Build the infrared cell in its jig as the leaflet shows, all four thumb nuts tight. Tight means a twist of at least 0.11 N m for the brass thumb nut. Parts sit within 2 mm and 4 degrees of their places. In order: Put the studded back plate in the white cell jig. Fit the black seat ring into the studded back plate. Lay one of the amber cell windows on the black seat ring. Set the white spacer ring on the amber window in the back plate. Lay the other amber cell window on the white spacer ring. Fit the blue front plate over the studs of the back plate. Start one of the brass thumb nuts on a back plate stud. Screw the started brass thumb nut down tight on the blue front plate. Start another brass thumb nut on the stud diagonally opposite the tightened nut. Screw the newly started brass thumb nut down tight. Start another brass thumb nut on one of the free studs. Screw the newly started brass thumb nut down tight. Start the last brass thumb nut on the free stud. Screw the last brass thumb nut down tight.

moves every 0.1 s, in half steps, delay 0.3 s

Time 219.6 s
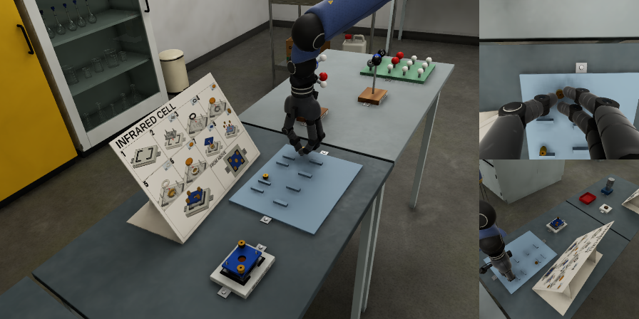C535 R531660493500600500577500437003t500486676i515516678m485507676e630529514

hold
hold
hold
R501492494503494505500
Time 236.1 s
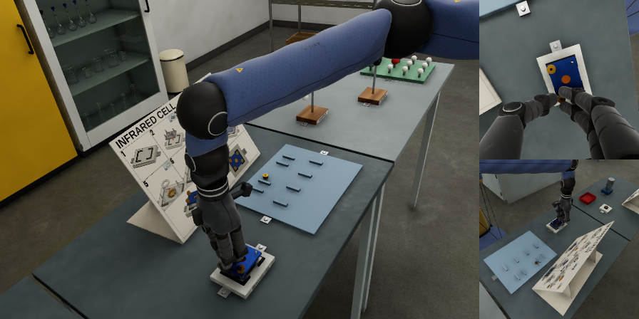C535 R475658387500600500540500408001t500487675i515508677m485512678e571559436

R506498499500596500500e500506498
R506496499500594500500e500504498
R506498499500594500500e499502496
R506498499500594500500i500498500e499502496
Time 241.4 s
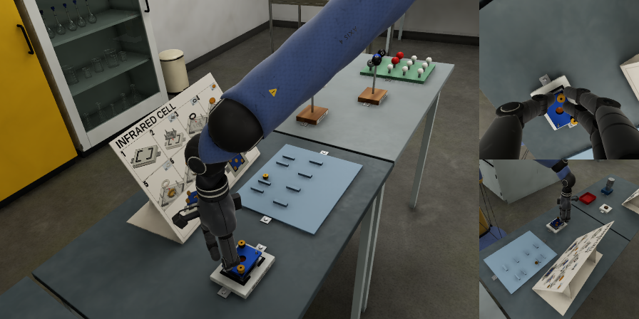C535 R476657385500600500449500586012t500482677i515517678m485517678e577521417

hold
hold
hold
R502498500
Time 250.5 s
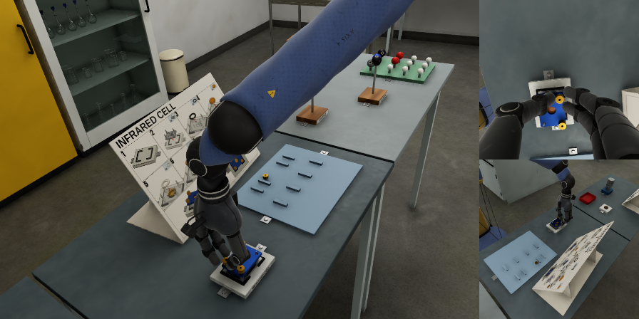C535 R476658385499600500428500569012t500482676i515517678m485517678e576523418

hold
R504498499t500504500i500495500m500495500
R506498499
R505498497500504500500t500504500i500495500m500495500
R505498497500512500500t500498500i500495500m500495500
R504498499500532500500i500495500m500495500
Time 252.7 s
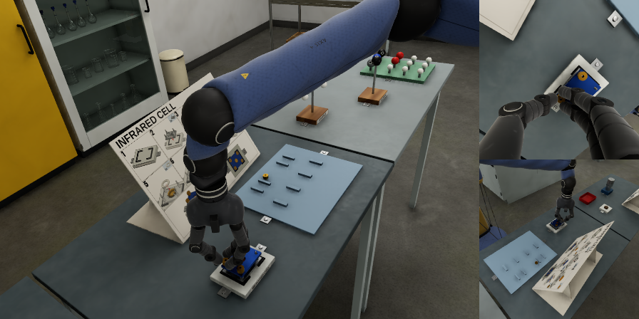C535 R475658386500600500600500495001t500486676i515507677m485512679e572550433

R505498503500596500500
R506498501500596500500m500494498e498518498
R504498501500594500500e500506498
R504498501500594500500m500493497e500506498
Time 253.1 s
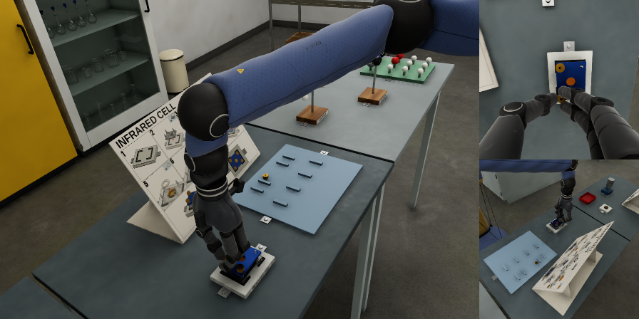C535 R475658387500600500570500428000t500487676i515507677m485512679e571557436

R504498501500594500500e500506498
R506498501500594500500e500500498
R506498499500596500500e499502496
R506498499500596500500m500495498e499504496
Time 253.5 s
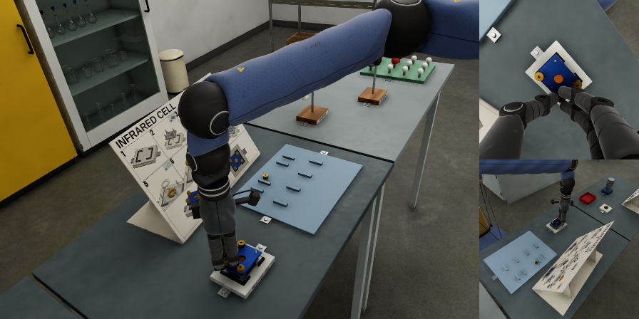C535 R476658387499600500506500400000t500487676i515508677m485512679e571559437

R506498499500594500500m500493497e499504496
R504498499500594500500i500499500e499502494
R504498499498594500500t500503499i500498500m500495498e497506495
R504498499498594500500e497506495
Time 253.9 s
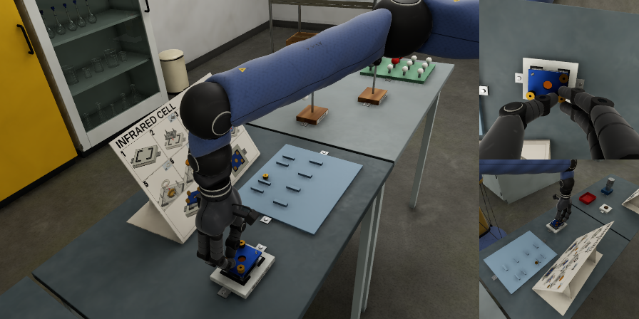C535 R477658386499600500432500427000t500487676i515508677m485512679e572559438

R504498499500594500500e499502494
R502498498500586500500i500498499e497490486
R502498498500574500500m500495498e499474484
R502498500500546500500
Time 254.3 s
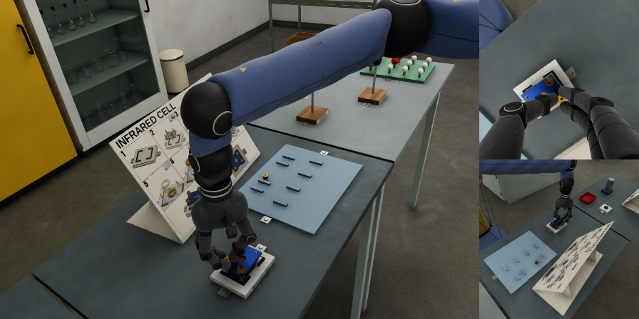C535 R477658386500600500402500479000t500487676i515508677m485512678e572559438

Re501490494
R504498501500502500500
hold
hold
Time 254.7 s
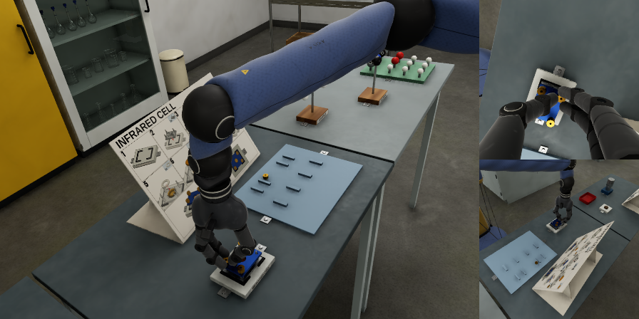C535 R477658385500600500405500531000t500487676i515507677m485512678e572555436

hold
R502496502500494500500t500502499i500501500m500497499e498496492
R502494502500480500500t500498500i500505500m500501499e500486492
R505490503502462500500t500495501i500508501m500504500
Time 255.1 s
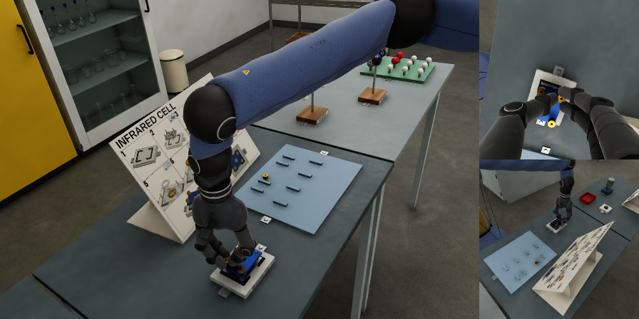C535 R477658385500600500406500533000t500487676i515507677m485512678e572554436

R503490504502434502500i500508501m500505500
R503490504500410502500i500507501
R500492502500398500500e503468487
R500496502502394500500i500501500e501464475
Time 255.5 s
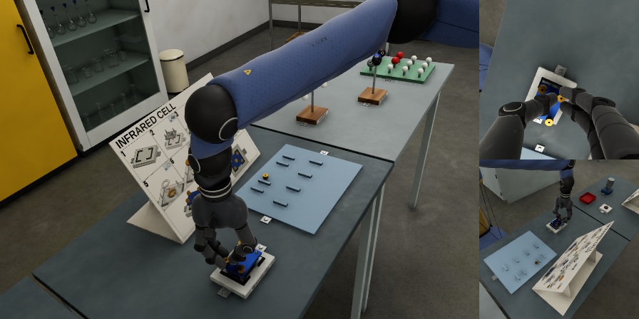C535 R477657386500600500401500513006t500484676i515512677m485513678e572549436

R500496500502394500500
R500498500500394500500
R498496502500392500500e501470475
R496496503502390500500
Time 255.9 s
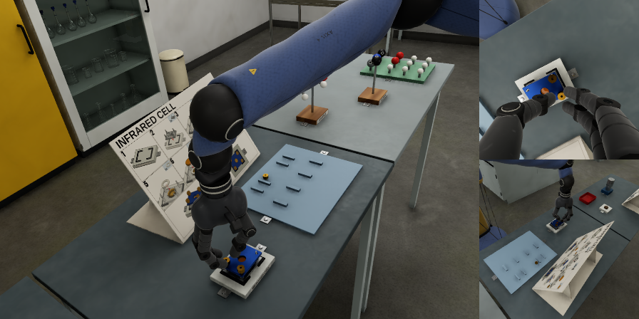C535 R477656387499600501419500441012t500482677i515517678m485517678e573541433

R498496500502390502500e503462465
R497498496500386502500
R498496498500384500500
R497496496500384500500e503468458
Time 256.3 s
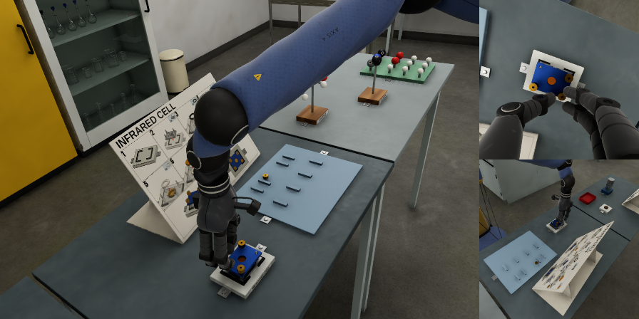C535 R476656387500600500477500403012t500482677i515517678m485517678e574535429

R499498496500388500500
R501498496500400502500
R501498496500412502500
R500496498500416500500e500496480
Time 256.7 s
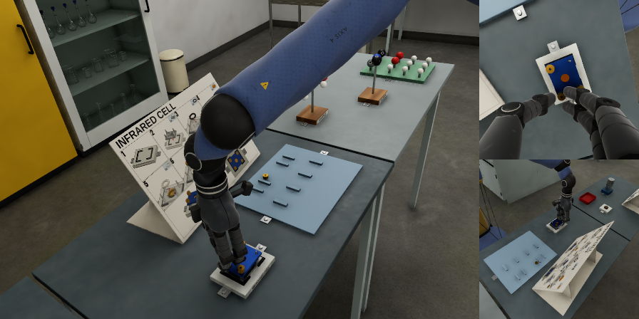C535 R475656387500600500567500426012t500482677i515517678m485517678e576524420

R501496496500416500500e496508491
R501496496500418502500e496510501
R503498495500418502500e496508499
R503498495500416500500e496512499
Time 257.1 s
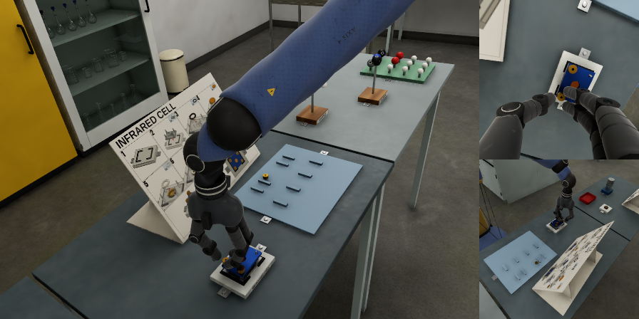C535 R475656386500600500599500485012t500482677i515517678m485517678e577521415

R503496495500416500500e495510497
R504496497502418500500e497508496
R504496497502418502500e498506498
R505498497500416500500e496510503
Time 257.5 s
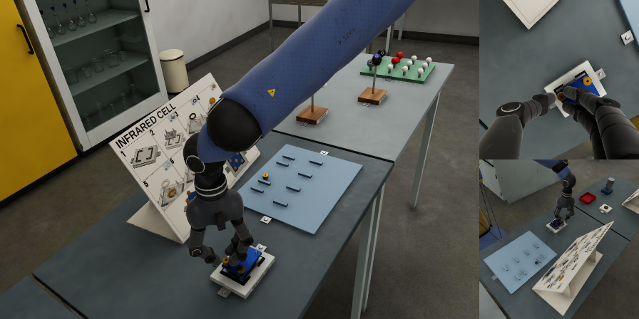C535 R475656385500600500589500546012t500482677i515517678m485517678e577521415

R504498499500416500500e496512503
R502498500500418500500e497508496
R504498499500418500500e497506495
R504498499500416500500e496508499
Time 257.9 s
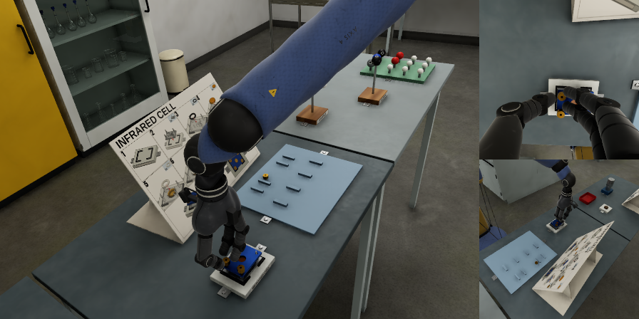C535 R475656385500600500545500589012t500482677i515517678m485517678e577521416

R502500500500416502500e495512503
R502500500500418502500e493516504
R502504502502420500500e491526508
R502504502502430500500e490530512
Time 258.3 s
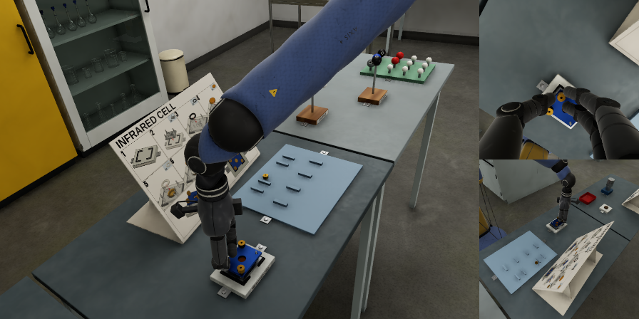C535 R475656385500600500484500599012t500482677i515517678m485517678e577520416

R502504500500448500500
R504500501500468500500
R504496499500486500500
hold
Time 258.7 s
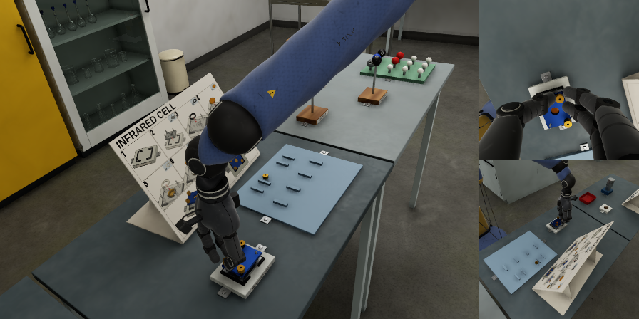C535 R475658385499600500435499576012t500482677i515517678m485517678e576523418

hold
hold
R502498500
hold
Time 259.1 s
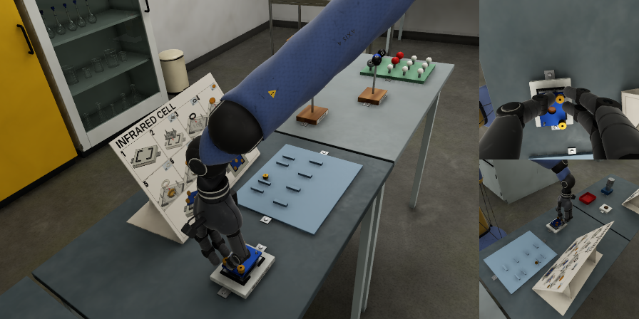C535 R476658385500600500428500569012t500482677i515517678m485517678e576522417

hold
R504498499t500506500i500495500m500495500
hold
R506498499500504500500t500506500i500495500m500495500
R506498499500512500500t500499499i500495500m500499499
R504498499500532500500i500495500m500500499e493524514
R502498500500556500500t500503499i500499500m500498499e489540525
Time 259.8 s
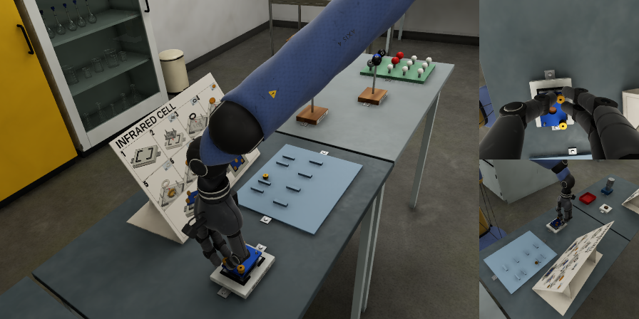C535 R476658385500600500428500569006t500485677i515513678m485514679e576522418

R500498498500582500500t500507499i500499499m500496499
R500500498500600500500t500507499i500499499m500495499
R498498500500608500500i500499499
R498498500500608500500i500498499
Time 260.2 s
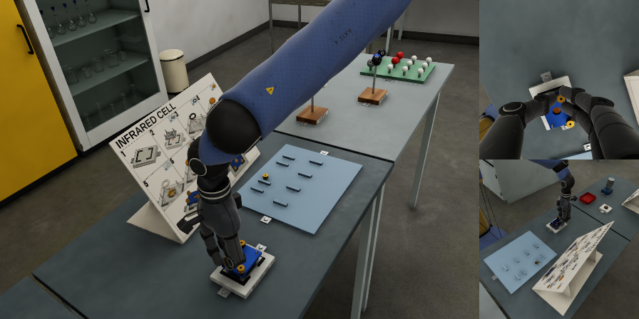C535 R476658385499600500453500588002t500486677i515509678m485513678e576525421

R498500500500608500500
R498500502500610500500t500504498
R499498504500610500500
R501500504500608500500
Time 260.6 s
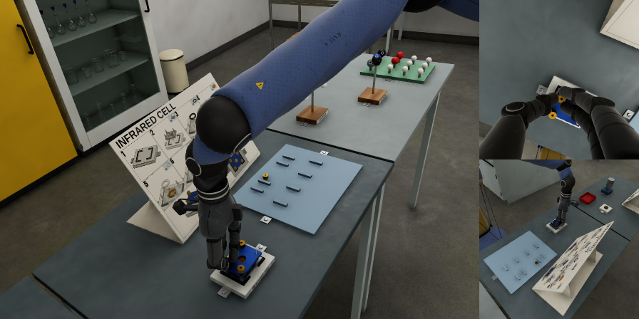C535 R475658385499600500540500592000t500488677i515509677m485513678e573537428

R501500504500606500500
R501498504500604500500
R501500504500604500500i500501500
R503500504500604500500
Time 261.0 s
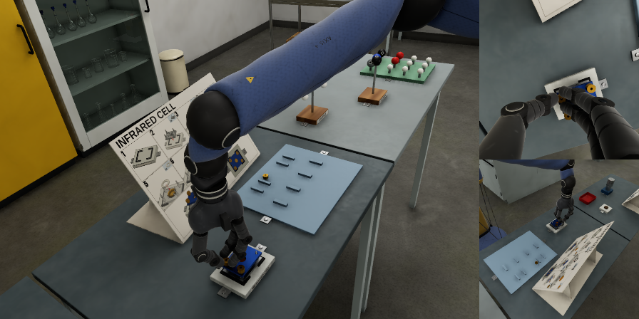C535 R475658386499600500590500543000t500488677i515508677m485512678e572544431

R503498504500602500500
R503498504500600500500
R505500503500598500500
R505500503500596500500
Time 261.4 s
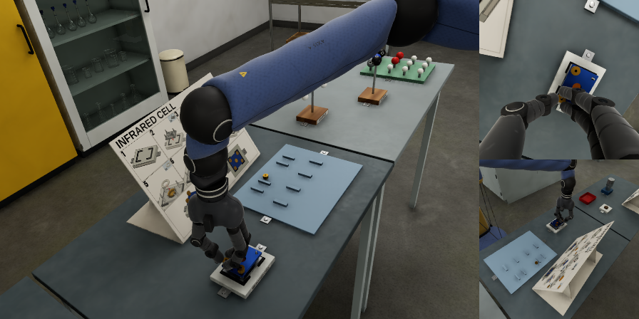C535 R475658386499600500594501467000t500488676i515509677m485513678e571552434

R504498501500594500500m500495498e498522498
R506498501500594500500e500508500
R506498499500594500500e502502502
R506498499500594500500e499504496
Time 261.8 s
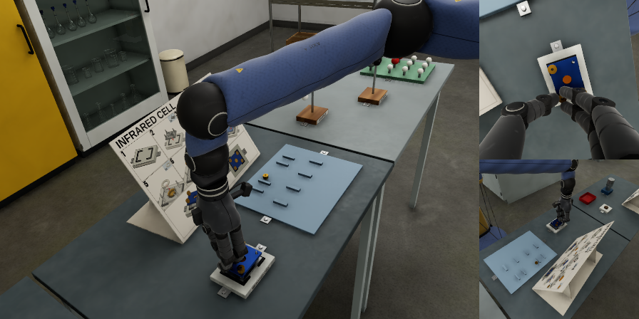C535 R475658387500600500548500412000t500489676i515510677m485513679e571558436

R506498499500596500500e500504498
R504500499498596500500i500499500e500502500
R504500497498594500500m500496499e500502498
R504498497500594500500e499504494
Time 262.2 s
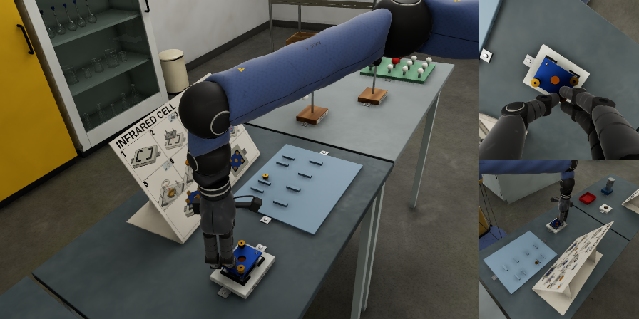C535 R476658387500600501470500404000t500489676i515510677m485513678e572559438

R504498497500596500500e496508491
R502498498500596500500e499506494
R502498498500594500500e499506494
R501500496500594500500e498506492
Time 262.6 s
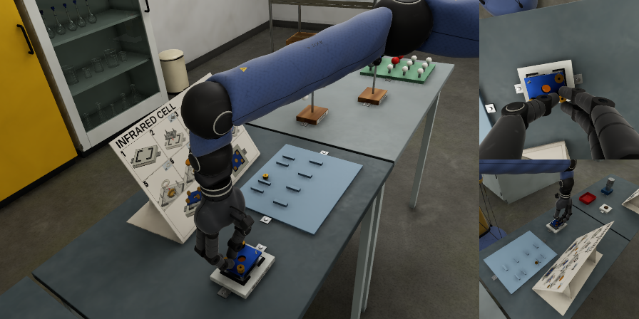C535 R477658387500600500420500439000t500489676i515508677m485514679e572558438

R501500496500586500500e500490492
R500498498500572500500e502474489
R500498500500546500500e499480488
hold
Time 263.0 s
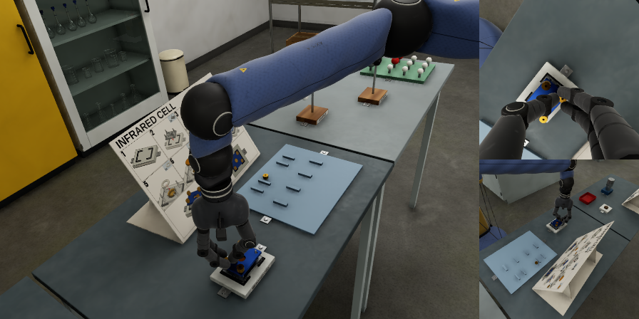C535 R477658386500600500401500512000t500489676i515505676m485514679e572557437

hold
R500500502500500502500
hold
hold
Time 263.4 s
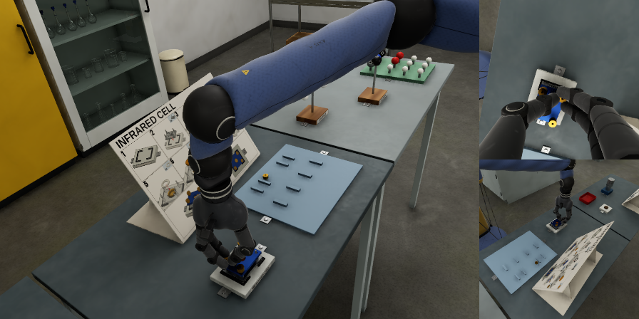C535 R477658385500600500405500532000t500489676i515505675m485514679e572554436

R500498502500498500500e498496490
R500498502500494500500t500499500i500507502m500498499e500484490
R500494502500482500500t500495500i500510502m500501499e501470485
R500490502500464500500t500493501i500512503m500503500e502456479
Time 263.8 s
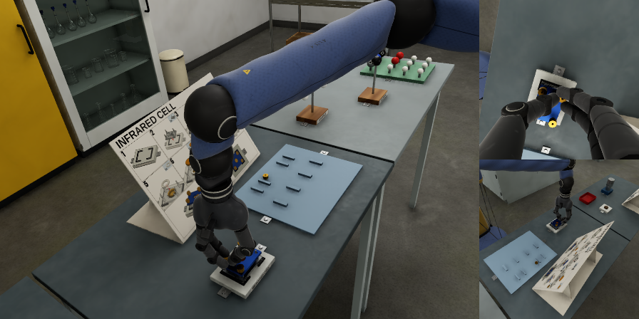C535 R477658385499600500405499532000t500489676i515504675m485514679e572554437

R503490504502438500500i500513503m500503499e504456481
R503490504502416502500i500511503e502462481
R500492502500410502500i500503501e503468485
R500494502500414500500e501484487
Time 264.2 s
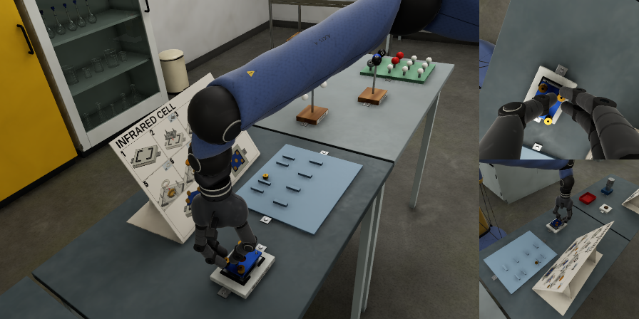C535 R477657386500600500400500506009t500483677i515514677m485516678e573544434

R498496500500412500500i500498500
R496498499500410500500
R493496497500408500500
R493498495502408500500e500476461
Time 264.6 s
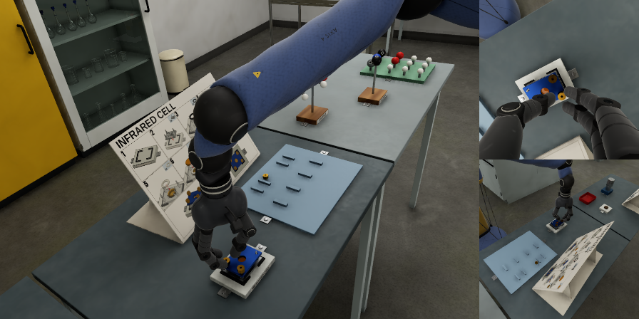C535 R477656387500600500413500450012t500482677i515518678m485517678e574539433

R493498495502412502500e497494474
R495498497500418502500e490522492
R496500499500436500500e494526499
R498500500500456500500e495518497
